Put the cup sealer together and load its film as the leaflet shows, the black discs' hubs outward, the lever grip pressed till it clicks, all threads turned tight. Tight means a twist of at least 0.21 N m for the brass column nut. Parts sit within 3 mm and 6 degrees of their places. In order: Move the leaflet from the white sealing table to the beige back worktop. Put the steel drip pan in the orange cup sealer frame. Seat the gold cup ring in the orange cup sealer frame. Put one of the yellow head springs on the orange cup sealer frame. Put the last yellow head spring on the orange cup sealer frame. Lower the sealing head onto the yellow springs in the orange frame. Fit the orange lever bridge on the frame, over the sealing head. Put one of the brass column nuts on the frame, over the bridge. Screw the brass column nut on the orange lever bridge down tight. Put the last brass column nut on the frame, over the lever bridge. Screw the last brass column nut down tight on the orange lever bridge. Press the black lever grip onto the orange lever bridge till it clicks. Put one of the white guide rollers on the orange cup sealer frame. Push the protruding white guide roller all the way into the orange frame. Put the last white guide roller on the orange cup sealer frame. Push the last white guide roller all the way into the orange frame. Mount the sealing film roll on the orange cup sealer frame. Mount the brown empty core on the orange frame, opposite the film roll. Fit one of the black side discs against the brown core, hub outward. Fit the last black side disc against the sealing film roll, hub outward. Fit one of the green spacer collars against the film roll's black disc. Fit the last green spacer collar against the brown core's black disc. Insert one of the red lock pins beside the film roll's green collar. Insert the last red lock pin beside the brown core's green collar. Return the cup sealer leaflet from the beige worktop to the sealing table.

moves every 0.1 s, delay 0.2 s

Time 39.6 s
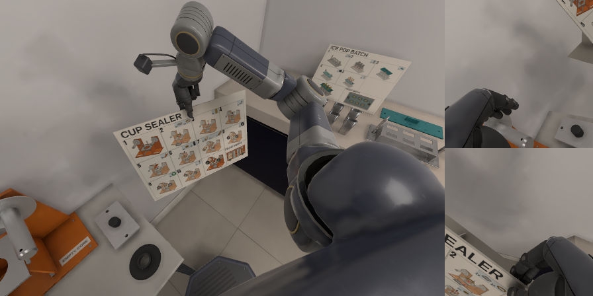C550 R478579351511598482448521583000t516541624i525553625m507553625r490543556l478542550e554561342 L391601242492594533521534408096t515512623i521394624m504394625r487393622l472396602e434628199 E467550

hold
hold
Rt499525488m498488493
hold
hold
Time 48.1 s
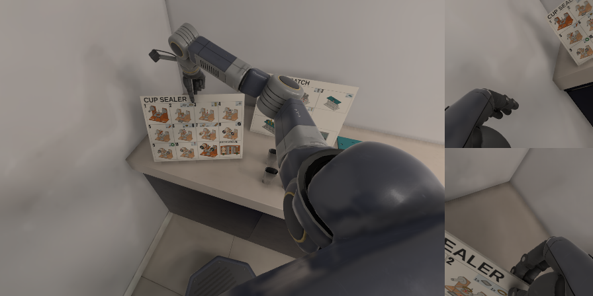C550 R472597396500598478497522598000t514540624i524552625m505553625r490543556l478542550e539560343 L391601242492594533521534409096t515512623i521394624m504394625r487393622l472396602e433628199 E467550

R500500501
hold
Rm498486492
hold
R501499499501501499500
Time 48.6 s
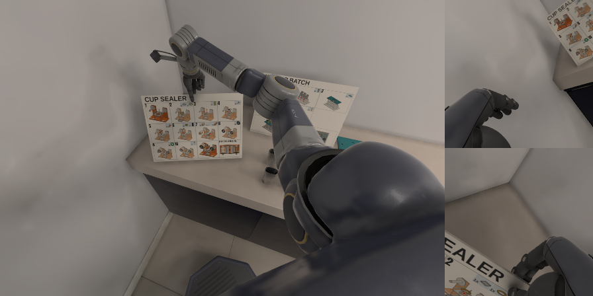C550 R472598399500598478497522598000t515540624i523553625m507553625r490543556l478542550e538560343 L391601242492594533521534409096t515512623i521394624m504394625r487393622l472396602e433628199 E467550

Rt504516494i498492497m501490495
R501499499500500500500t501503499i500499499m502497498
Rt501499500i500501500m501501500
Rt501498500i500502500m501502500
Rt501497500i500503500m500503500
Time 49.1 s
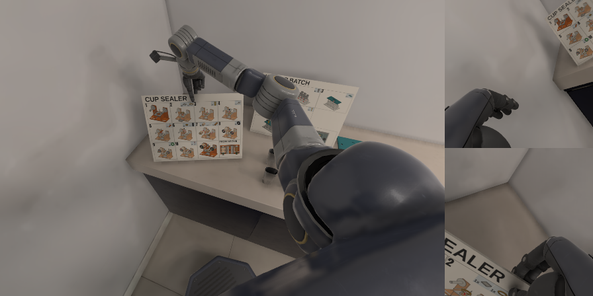C550 R472598399501598479498521598000t514539624i523554625m505554626r490543556l478542550e538560343 L391601242492594533521534409096t515512623i521394624m504394625r487393622l472396602e434628199 E467550

Rt501494500i500506500m501506499r500499501l500499501
Rt500487500i501516499m501515499r500500503l501497503
Ri500516499m501515499r500498506l500499504
Ri500511499m501510499r500499503l501499503
Ri500501500m501501500r501498504l501500505
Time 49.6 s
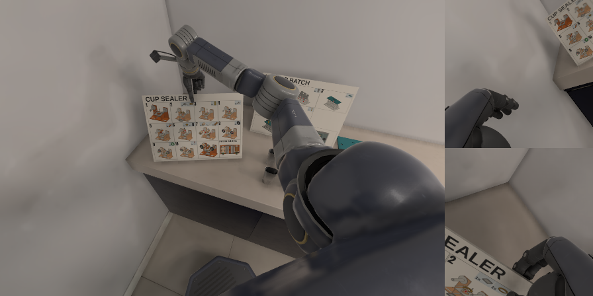C550 R472598399501598479498521598022t515529624i524566625m506567625r490542558l478540553e538560343 L391601242492594533521534409096t515512623i521394624m504394625r487393622l472396602e434628199 E467550

Ri500497501m500497501r501498504
R501498500l500500504
R501497500r500500502
R501494501
R500489503r499501501
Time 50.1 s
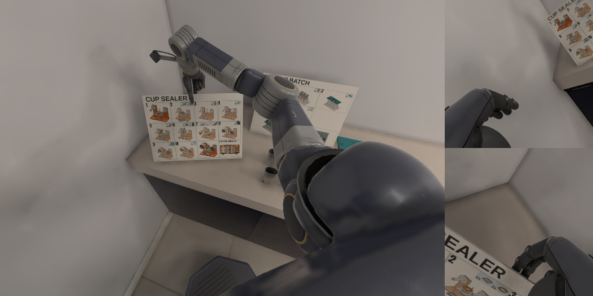C550 R472598399501598479498521598030t514525624i523570625m506570626r491539565l479539559e537560343 L391601242492594533521534409096t515512623i521394624m504394625r487393622l472396602e434628199 E467550

R500480504
R502472503500499501500
R507465499501497501500
R515465492503493502500
R526474482505488505500e544499500
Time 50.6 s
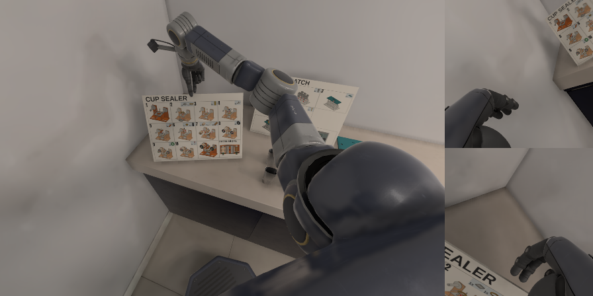C550 R472588401500598479496521598030t514525624i523570625m506569626r490540566l478539560e536554343 L391601242492594533521534409096t515512623i521394624m504394625r487393622l472396602e434628199 E467550

R535483474506485506500
R538488470506484506500
R536489469506484506500
R534489470506484506500e549518483
R534489470506483506500
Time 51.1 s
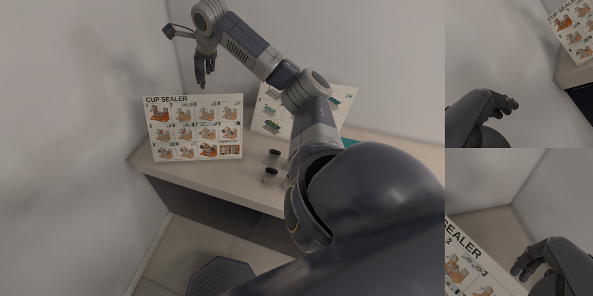C550 R487577390495599489471509595030t514525624i523570625m506569626r490540566l478539560e564560340 L391602242492594533521534409096t515512623i521394624m504394625r487393622l472396602e434629199 E467550

R534489470506483506500
R534492470506484506500
R533496471506484506500
R531500471506483506500e529530469
R529505471506483507500
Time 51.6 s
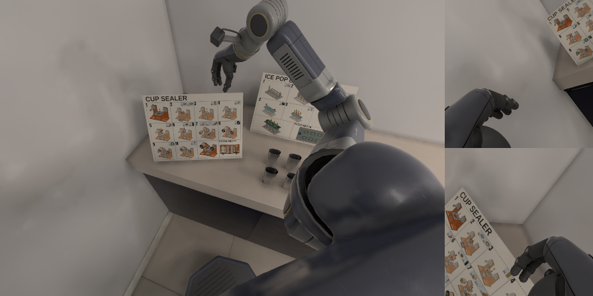C550 R506571375486599500443492582030t514525624i523570625m506569626r490540566l478539560e586572327 L391601242492594533521534408096t515512623i521394624m504394625r487393622l472396602e433628199 E467550

R528510472505483506500
R527515472505483506500
R524520472506483506500
R522524472506483506500
R521528473506484506500e494540460
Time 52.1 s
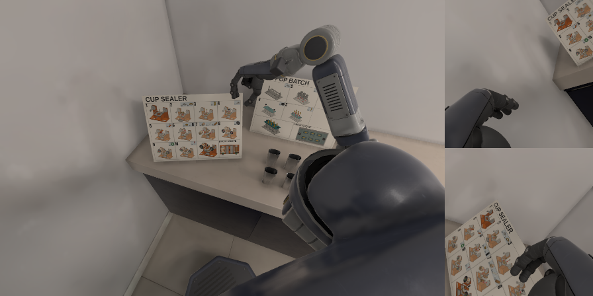C550 R521576360473596505423475559030t514525624i523570625m506569626r490540566l478539560e594594307 L391601242492594533521534409096t515512623i521394624m504394625r487393622l472396602e433628199 E467550

R521530473506484506500e490537460
R520531472506483506500e484534463
R520532473506483506500e481530466
R519530475506484505500e482524471
R516525480505487504500
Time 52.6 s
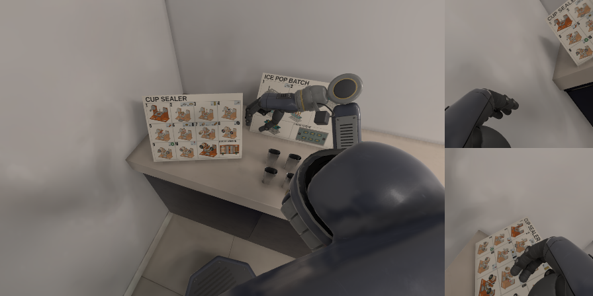C550 R532592346460591507413460528030t514525624i523570625m506569626r490540566l478539560e587614286 L390601242492594533521534409096t515512623i521394624m504394625r487393622l472396602e433628200 E467550

R511517486503491503500
R505508492
hold
hold
hold
